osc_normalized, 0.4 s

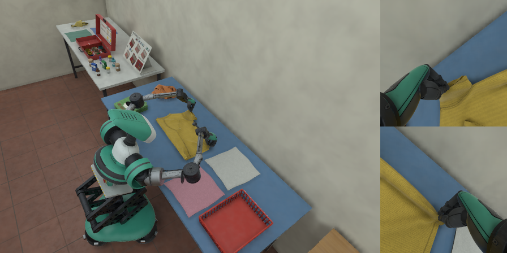R 693 -148 47, -1 -1 -100, 100 0 -1, 0, tips 15 40 125, 22 51 126, 4 49 126, -13 47 121, -28 49 110. L 749 181 100, -1 0 -100, -100 -1 1, 0, tips 13 -48 122, 21 -47 125, 4 -50 125, -12 -47 121, -27 -49 109. Base. Camera -182 -1004 1395, 45 56 -70, 82 -56 7

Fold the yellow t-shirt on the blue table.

[-0.088, -0.001, 0.024, 0.005, 0.010, 0.000, 1.00, 0.000, 0.000, 0.000, 0.000, 0.000, 0.000, 0.000, 0.000, 0.000, 0.000, 0.000, 0.000, 0.000, 0.000, 0.000, -0.216, 0.000, 0.068, 0.000, 0.000, 0.000, 1.00, 0.000, 0.000, 0.000, 0.000, 0.000, 0.000, 0.000, 0.000, 0.000, 0.000, 0.000, 0.000, 0.000, 0.000, 0.000, 0.000, 0.000, 0.000]
